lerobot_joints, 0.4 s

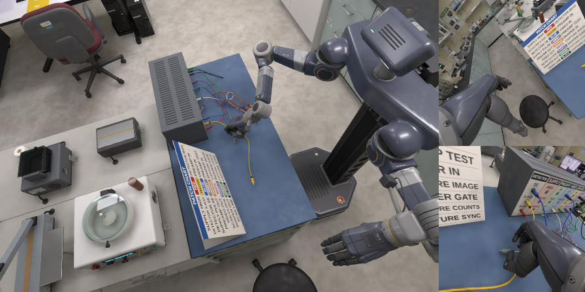R joints 42 82 -101 105 39 -81 116, 530 -167 911, 16 20 -97, 77 -64 0, 11, tips 18 28 107, 17 66 108, 6 43 74, -10 40 66, -21 39 60. L joints 81 98 -30 86 90 -113 9, 377 433 1260, 0 0 -100, -100 0 0, 96, tips 15 12 123, 21 -106 124, 4 -106 125, -13 -107 122, -28 -104 102. Torso joints 566. Base. Camera 639 438 1994, -2 -47 -88, -96 26 -12
{"right_j1.pos": 42.3, "right_j2.pos": 81.8, "right_j3.pos": -100.9, "right_j4.pos": 105.3, "right_j5.pos": 39.1, "right_j6.pos": -80.8, "right_j7.pos": 116.0, "right_grip.pos": 12, "right_thumb_x.pos": 17.6, "right_thumb_y.pos": 28.3, "right_thumb_z.pos": 106.6, "right_index_x.pos": 17.3, "right_index_y.pos": 66.0, "right_index_z.pos": 107.8, "right_middle_x.pos": 6.3, "right_middle_y.pos": 43.5, "right_middle_z.pos": 74.3, "right_ring_x.pos": -9.5, "right_ring_y.pos": 40.3, "right_ring_z.pos": 65.9, "right_little_x.pos": -21.4, "right_little_y.pos": 38.9, "right_little_z.pos": 59.6, "left_j1.pos": 81.1, "left_j2.pos": 98.1, "left_j3.pos": -30.2, "left_j4.pos": 86.4, "left_j5.pos": 89.7, "left_j6.pos": -113.3, "left_j7.pos": 8.6, "left_grip.pos": 100, "left_thumb_x.pos": 15.0, "left_thumb_y.pos": 12.0, "left_thumb_z.pos": 123.1, "left_index_x.pos": 21.1, "left_index_y.pos": -105.7, "left_index_z.pos": 124.2, "left_middle_x.pos": 4.0, "left_middle_y.pos": -106.2, "left_middle_z.pos": 125.3, "left_ring_x.pos": -12.5, "left_ring_y.pos": -106.9, "left_ring_z.pos": 121.5, "left_little_x.pos": -28.1, "left_little_y.pos": -104.4, "left_little_z.pos": 102.2, "t1.pos": 566.3, "forward.pos": 0.0, "left.pos": 0.0, "turn_left.pos": 0.0}

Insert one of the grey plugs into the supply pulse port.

{"right_j1.pos": 54.0, "right_j2.pos": 84.6, "right_j3.pos": -103.6, "right_j4.pos": 107.1, "right_j5.pos": 42.2, "right_j6.pos": -61.6, "right_j7.pos": 96.3, "right_grip.pos": 12, "right_thumb_x.pos": 17.5, "right_thumb_y.pos": 28.2, "right_thumb_z.pos": 106.7, "right_index_x.pos": 17.3, "right_index_y.pos": 66.0, "right_index_z.pos": 107.9, "right_middle_x.pos": 6.2, "right_middle_y.pos": 43.7, "right_middle_z.pos": 74.1, "right_ring_x.pos": -9.6, "right_ring_y.pos": 40.5, "right_ring_z.pos": 65.8, "right_little_x.pos": -21.3, "right_little_y.pos": 39.1, "right_little_z.pos": 59.7, "left_j1.pos": 81.0, "left_j2.pos": 98.0, "left_j3.pos": -30.3, "left_j4.pos": 86.4, "left_j5.pos": 89.6, "left_j6.pos": -113.2, "left_j7.pos": 8.5, "left_grip.pos": 100, "left_thumb_x.pos": 15.0, "left_thumb_y.pos": 12.0, "left_thumb_z.pos": 123.1, "left_index_x.pos": 21.1, "left_index_y.pos": -105.7, "left_index_z.pos": 124.2, "left_middle_x.pos": 4.0, "left_middle_y.pos": -106.2, "left_middle_z.pos": 125.3, "left_ring_x.pos": -12.5, "left_ring_y.pos": -106.9, "left_ring_z.pos": 121.5, "left_little_x.pos": -28.1, "left_little_y.pos": -104.4, "left_little_z.pos": 102.2, "t1.pos": 566.7, "forward.pos": 0.1, "left.pos": 0.0, "turn_left.pos": 0.0}
